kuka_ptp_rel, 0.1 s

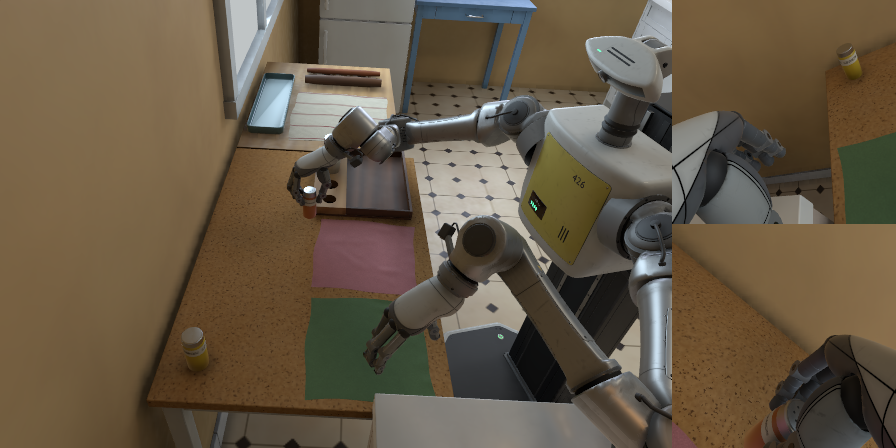R joints 39 51 -29 125 37 -100 63, 626 -280 108, 1 0 -100, 98 -17 1, 28, tips 15 27 134, 26 69 135, 6 73 136, -11 64 132. L joints 58 67 -41 137 58 -102 84, 570 250 192, 0 0 -100, -98 -21 0, 104, tips 9 10 133, 25 -112 135, 6 -113 135, -11 -113 131. Torso joints 636. Base. Camera 827 694 871, -21 -73 -65, -97 23 5

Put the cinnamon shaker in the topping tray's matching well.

R: PTP_REL {A1 -2.99, A2 2.59, A3 2.13, A4 2.47, A5 0.80, A6 0.49, A7 0.76}
R: GRIP(12.8)
R: SET_thumb({thumb_x -1.0, thumb_y -0.5, thumb_z 0.5})
